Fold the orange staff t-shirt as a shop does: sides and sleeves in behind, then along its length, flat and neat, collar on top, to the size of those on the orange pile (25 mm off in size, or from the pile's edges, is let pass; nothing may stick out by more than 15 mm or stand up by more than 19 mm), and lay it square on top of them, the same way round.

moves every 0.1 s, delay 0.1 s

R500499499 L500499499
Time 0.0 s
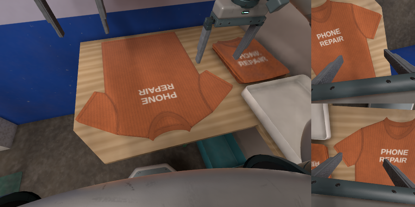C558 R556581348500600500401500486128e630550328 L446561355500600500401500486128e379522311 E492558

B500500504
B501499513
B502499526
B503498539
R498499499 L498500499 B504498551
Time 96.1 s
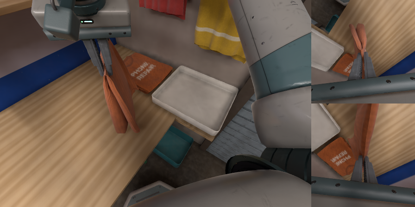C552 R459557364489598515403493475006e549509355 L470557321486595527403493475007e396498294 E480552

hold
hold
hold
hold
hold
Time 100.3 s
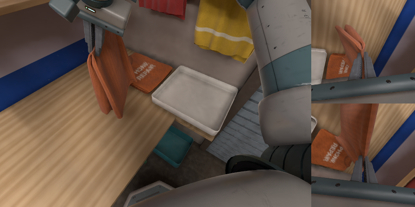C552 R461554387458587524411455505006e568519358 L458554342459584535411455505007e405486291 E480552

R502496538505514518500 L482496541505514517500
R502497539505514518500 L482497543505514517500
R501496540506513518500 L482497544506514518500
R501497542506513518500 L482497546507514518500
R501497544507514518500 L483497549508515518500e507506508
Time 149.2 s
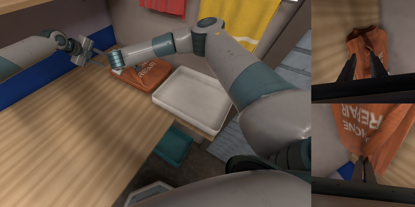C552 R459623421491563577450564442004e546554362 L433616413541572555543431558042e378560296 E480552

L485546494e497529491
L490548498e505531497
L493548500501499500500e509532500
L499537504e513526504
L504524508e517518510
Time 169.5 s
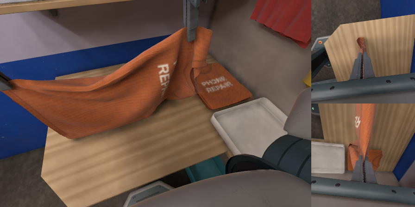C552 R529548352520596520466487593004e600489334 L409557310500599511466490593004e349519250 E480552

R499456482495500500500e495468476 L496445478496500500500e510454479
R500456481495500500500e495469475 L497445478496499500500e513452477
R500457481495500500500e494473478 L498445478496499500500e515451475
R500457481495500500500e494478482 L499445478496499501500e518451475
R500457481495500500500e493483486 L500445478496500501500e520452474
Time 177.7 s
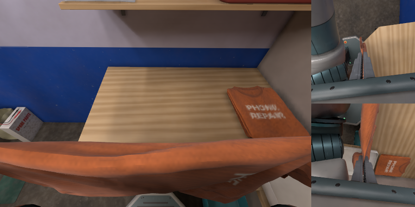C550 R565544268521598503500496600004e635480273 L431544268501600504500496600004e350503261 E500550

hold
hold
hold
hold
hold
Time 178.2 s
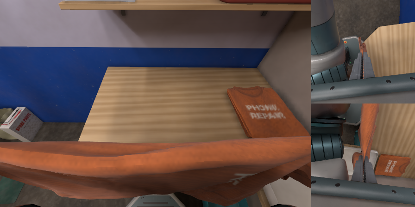C550 R565544268521598503500496600004e635480273 L431544268501600504500496600004e350502261 E500550

hold
hold
hold
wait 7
R501502503499500501500 L500502503
R501506507 L500506507499500501500
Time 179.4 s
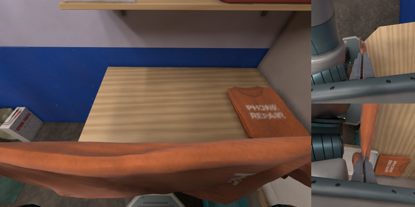C550 R565544268521598503500496600004e635480273 L431544268501600504500496600004e350502261 E500550

R501511514498500501500 L500511514498500501500e499505508
R501515521497500500500 L500515521497500501500e500507511
R501520527496500500500 L499519528497500500500
R501524533496500500500 L499524533496500500500
R501528537496500500500 L499528537496500500500
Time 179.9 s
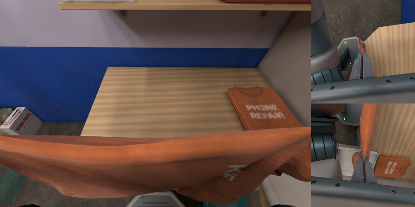C550 R565548274521598500500500600004e635484279 L431548274500600501500499600004e350504264 E500550

R501531539496500500500e502527532 L499530539496499501500
R501533540496500500500e501528531 L499532540496500501500
R501534541496500501500e500530530 L498533541496500500500
R501534540496500501500e500530528 L498534541496500500500
R500535540497500501500 L498534540496500500500
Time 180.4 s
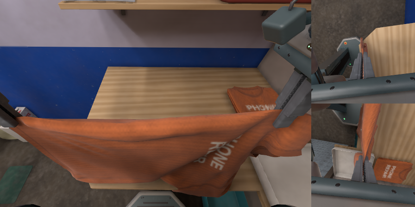C550 R565560289521598494500506600004e636494290 L430560289500600494500506600004e351511273 E500550

R500535540497500500500 L498535540
R499536540497500500500 L498535539497500500500
R499536539497500500500 L498536539498500500500e505518521
R499537539497500500500 L498536539497500500500e506516521
R498537538497500500500 L498537539497500501500
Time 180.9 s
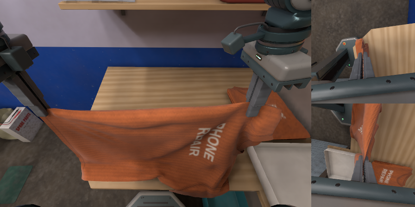C550 R565574304521597488500512599004e635506301 L429574304500599488500512599004e352519281 E500550

R498537538497500500500 L498537539497500500500
R498537538497500500500e491525522 L498537538497500500500
R498537538e491524520 L498537538498500500500
R498537538498499500500e490524520 L497537538498499500500
R498537538498499500500e487525521 L497537539498500501500
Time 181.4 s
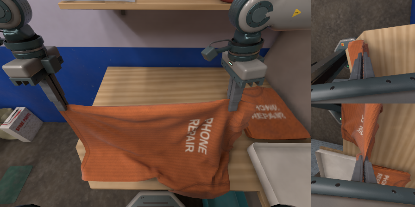C550 R564588319521596483501517599004e632516309 L429588319500599483500517599004e354525289 E500550

R498537539497500500500e487526521 L497537539497500501500
R498537539497500500500e487525520 L498537539497500500500
R498537539497500501500e484525520 L498537539497500500500
R498537538496500501500e482523520 L497537539497500500500
R498537538496500500500e481523520 L497536538497500500500
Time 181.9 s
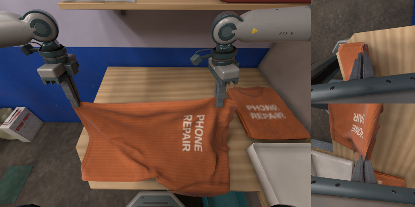C550 R563603334521596479500522598004e627525317 L427603334500598478500522598004e359532298 E500550

R498537538496500500500e478524521 L497537538496500500500
R497537538497500500500e477526521 L497536538496500500500
R497537538497500500500 L497537539496500500500
R497537538497500500500 L497537539497500501500
R497537538496500500500 L497537539497500501500
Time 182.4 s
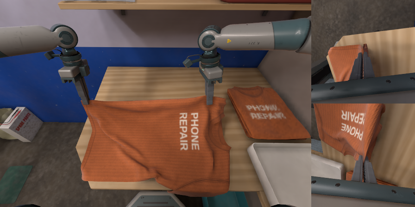C550 R562617349520594473500527596004e620535324 L426617349500596472500528596004e366538308 E500550

R497536539496499500500 L497536539497500501500
R497535538496499500500 L497534538496500500500e532519528
R497533537497500500500 L497532537496500500500
R498530535497500500500 L497530535497500500500
R498527533497500500500 L497526533497500501500
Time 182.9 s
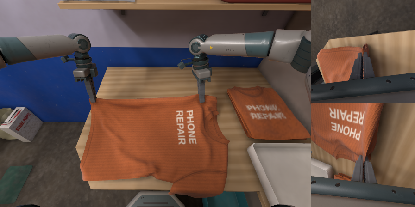C550 R561631364521592467500533594004e609545331 L425631363500594467500533594004e377546318 E500550

R498524530497500500500 L498524530497500501500
R498521528497500500500 L498520527497500500500
R498518525497500500500 L498518524497500500500
R499515522497499500500 L499515521497500500500
R499513518 L499513518
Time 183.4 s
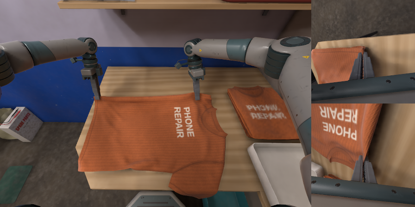C550 R560640376520591463500538592004e596553336 L424640375500593462500538593004e389553326 E500550

R499510514498499500500 L499510515498500501500
R500508511 L499508511
L500504507
hold
R500500500
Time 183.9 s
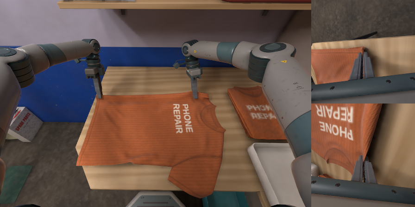C550 R559645382520589460500541591004e588558338 L423644381500591460499540591004e397558330 E500550

hold
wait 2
L500499499499500500500
hold
hold
R501501500498500500500
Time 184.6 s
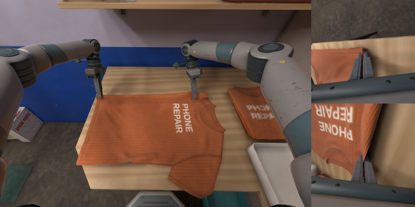C550 R559645382521590460500541591004e587558338 L423645382500591459499541591004e398558331 E500550

R501504501496500499518
R501506502495500499500
R501506502494500499500
R500503504495500500500
R500499507
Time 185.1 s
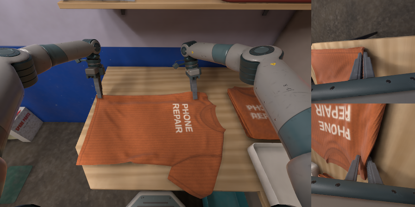C550 R559647383521587456500545589022e582561339 L423645382500591459499541591004e398558331 E500550

R500494512
R500490517
R502482520503500500500
R504474520507501501500
R508469517511501502500
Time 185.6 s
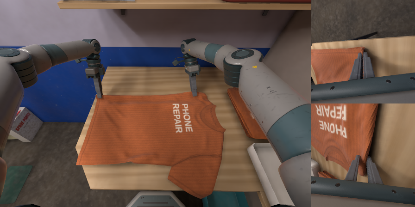C550 R559645388520586454500547588022e570564340 L423645382500591459499541591004e398558331 E500550

R513469512514501503534
R515475506515501504500
R516482501515501504500
R517488497515501505500e558476486 Le507503503
R518491494515501505500
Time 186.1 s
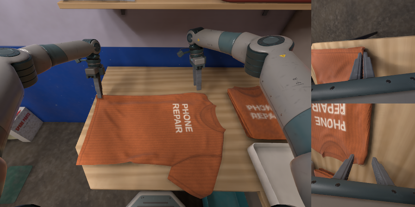C550 R563635394517593468500532595056e587553339 L423645382500591459499541591004e398558331 E500550

R520493491515501505500
R521494488515501505500
R522496485514501505500
R522496482513501505500
R519497482511501505500
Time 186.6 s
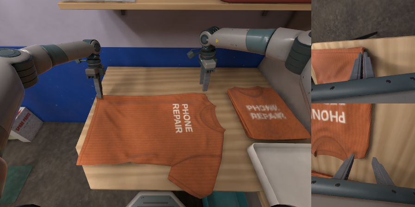C550 R571633391512599488499512599056e610545330 L423645382500591459499541591004e398559331 E500550

R515497483509501504500
R510498487
R506499492504500501500
hold
hold
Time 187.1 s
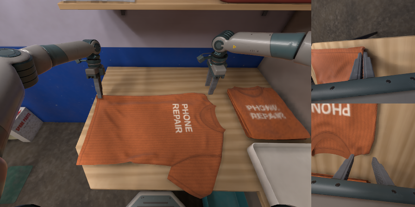C550 R576633386507600499500501600056e624544322 L423645382500591459499541591004e398559331 E500550

R500499499500500500500
hold
R500499499500500500489
R499502498500500501500
R499506497501500502500
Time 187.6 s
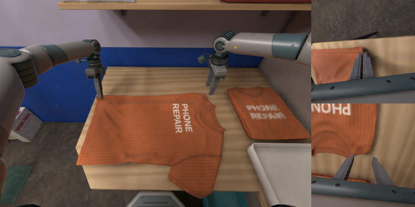C550 R577633386507600500500500600047e625544322 L423645382500591459499541591004e398559331 E500550

R499511496502500503500
R500517495503500504500
R500520494503500505500
R500523495503500505500
R499523496503500504500
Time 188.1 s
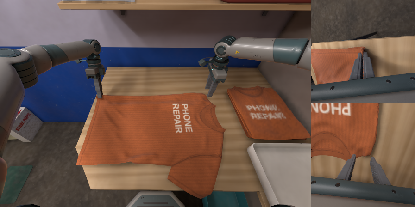C550 R577637385503600502500498600045e627546320 L423645382500591459499541591004e398559331 E500550

R500524497
R500522499
R500519499
R500513499
R500507499
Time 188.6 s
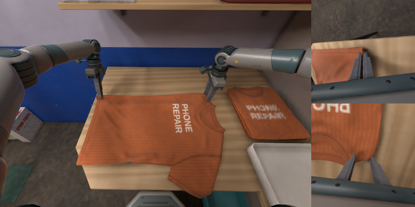C550 R576646384500600504500496600045e629552319 L423645382500591459499541591004e398559331 E500550

hold
hold
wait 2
R499500499
R499501499
R499503499
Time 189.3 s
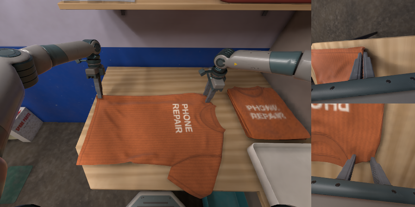C550 R576648384500600505500495600045e629553319 L423645382500591459499541591004e398559331 E500550

R500504499
R500504499
R500504499
hold
hold
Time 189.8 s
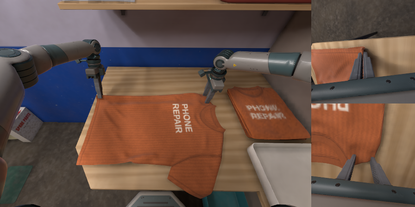C550 R576650384500600505500495600045e628554319 L423645382500591459499541591004e398559331 E500550

R500502499500500500497
R500502500
R500502501500500500494
R500502502
R500502503501500500495
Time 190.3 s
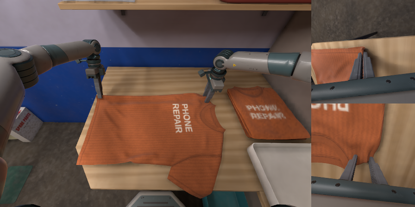C550 R576650384500600504500496600036e628554320 L423645382500591459499541591004e399559332 E500550

R500502504
R501502504501500500494
R501502504
R501502504500500500495
R500502504
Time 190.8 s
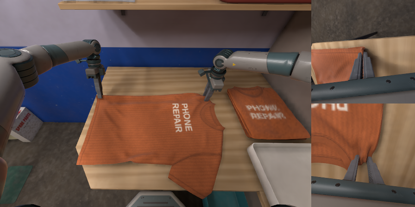C550 R576650386500600505500495600026e628554320 L423645382500591459499541591004e399559332 E500550

R500502504500500500492
R500502504
R500502503500500500496
R500502503
R500502503
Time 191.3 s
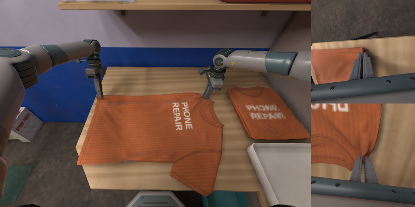C550 R576650388499600504500496600009e627555321 L423645382500591459499541591004e399559332 E500550

R501502504501500499497
R501502504
R501502503
hold
R501503501
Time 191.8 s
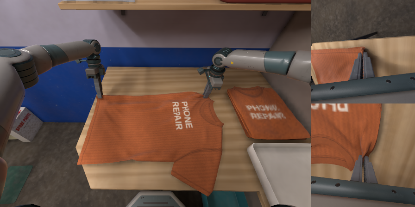C550 R576650389500600505500495600006e626555321 L423645382500591459499541591004e399559332 E500550

R501503500500500500490
hold
hold
R500502499
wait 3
R501503499
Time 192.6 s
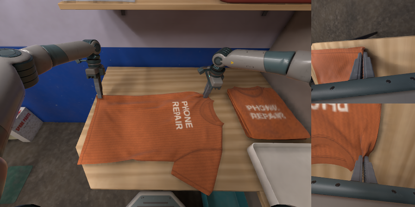C550 R576650389499600505500495600005e626555321 L423645382500591459499541591004e399559332 E500550

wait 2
R500496496500500499500 L500496497501500500500
R500489491499500498500 L501493495502500500500
R500478484499500497500 L501488491504500500500
R500468478499501496500 L500483487505500499500
R500460470498500495500 L499476481506500499500e469479484
R499457465498500495500 L499470476507500499500e465475481
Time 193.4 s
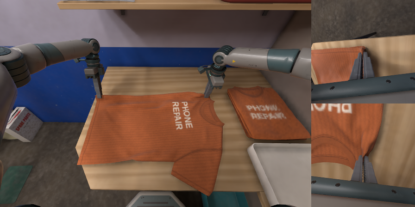C550 R576645386502600505500495600005e627552319 L423643380499593462499538593004e393556329 E500550

R500456462498500495500e506481495 L500466470507500499500e463473477
R500458460498500495500e511475489 L500464466507500499500e462475475
R500460459498500495500 L501462463506500499500e463476472
R500461459498500495500 L500460460506500500500e465476471
R500463459497500495500 L500460459506500500500e467477470
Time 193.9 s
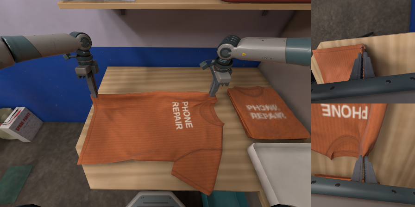C550 R576630372508600503500497600005e633542315 L423631370500596472500528596004e378545319 E500550

R500464459497501495500 L500460459506500500500e469477469
R501464460498501495500 L500459459506500500500e471480469
R500464460498500496500 L500459460506500500500e474481470
R500463460498500496500 L500460460506500500500e475484470
R500462460 L500460461505500500500e478483471
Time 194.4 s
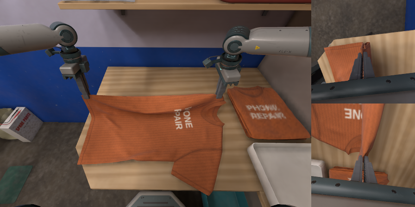C550 R576616358515599501500499600005e637533311 L423615355500598481500519598004e365537307 E500550

R500461460499500497500 L500461461505500500500
R500461460499500497500 L500461462505500500500
R500461460499500496500 L500461462505500500500
R500461460 L500461462505500500500
R500461460499500497500e502476488 L499461462505500500500
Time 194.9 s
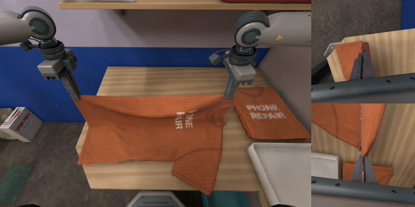C550 R576601343518598501500499600005e640526305 L424601341500599489500511599004e357530296 E500550

R500461460499500497500 L499461462505500500500
R500463461499500497500 L500462463505500500500
R500465464499501497500 L499465465504500500500
R500469468 L500469469504500500500
R500473473499500498500 L500473474503500500500
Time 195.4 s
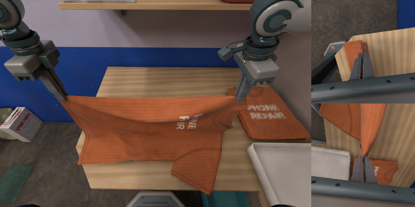C550 R576587329522597501500499600005e641517300 L423587328500600496500504600004e352526285 E500550

R501479478499500498500 L500479479
R501483483 L500483484502500500500
hold
R500494494 L500494494
hold
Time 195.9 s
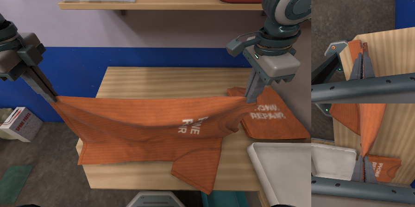C550 R576579321524597500500500600005e641512297 L423579320500600500500500600004e349524280 E500550

R500499498
hold
hold
hold
hold
